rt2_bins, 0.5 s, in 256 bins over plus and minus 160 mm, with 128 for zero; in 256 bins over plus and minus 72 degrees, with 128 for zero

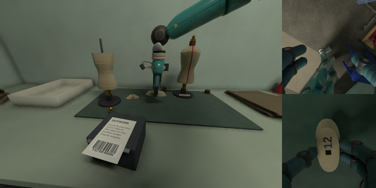R 375 -459 878, 0 0 -100, 47 -89 0, 33, tips 0 -26 145, 12 23 146, -12 24 146. L 245 500 1061, -1 0 -100, 91 -42 -1, 73, tips 0 46 145, 12 -44 147, -12 -44 147. Base. Head -52 24. Camera 165 -72 1053, 57 -72 -40, -78 -62 0

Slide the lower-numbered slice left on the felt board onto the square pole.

0 174 158 222 127 128 131 218 128 128 128 128 128 128 128 128 128 128 128 128 128 128 128 108 128 128 128 128 128 128 128 128 128 128 128 128 128 128
